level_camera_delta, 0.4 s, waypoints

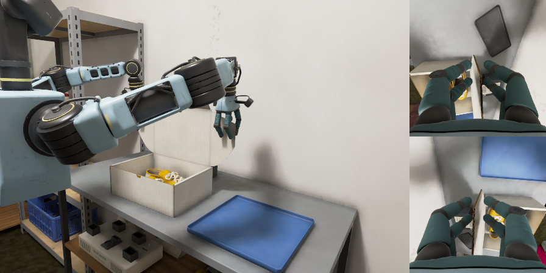R 89 176 902, 10 99 14, -54 17 -82, 19, tips 19 -18 131, 19 18 131, -19 18 131, -19 -18 131. L -268 177 1135, 10 99 14, 54 -17 83, 19, tips 18 18 131, 19 -18 131, -19 -18 131, -19 18 131. Base. Camera 426, 1 21 98, 100 -3 0

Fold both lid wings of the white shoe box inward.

R501513500500500500485t500508500i500492500m500492500r500508500 L500514500500500500485t500492500i500507500m500507500r500492500 B500500500
